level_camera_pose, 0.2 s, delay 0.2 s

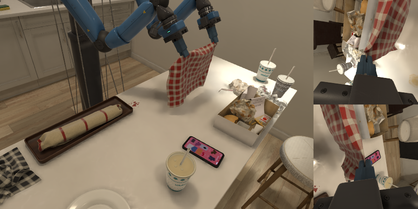R 146 349 776, 54 78 -32, 55 -61 -57, 3. L 313 348 956, 41 78 -47, -59 62 51, 2. Base. Camera 1560, 6 63 78, 100 -9 0
R536587444554578468555439443003 L578587489541578453441562551002 B500500500

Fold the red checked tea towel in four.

R537587443553578468556439443004 L579587488541578453441562551003
